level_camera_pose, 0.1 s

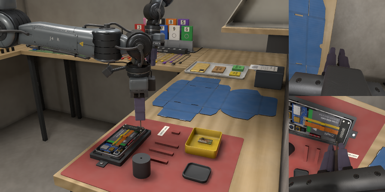R -21 349 724, 1 100 0, -2 0 100, 12. L 20 299 1120, -8 99 -15, -90 0 44, 10. Base. Camera 426, -1 37 93, 100 2 0
R495587431501600500498500600012 L505575530492599485410500544010 B500500500

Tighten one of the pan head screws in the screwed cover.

R495587431500600501454499589000
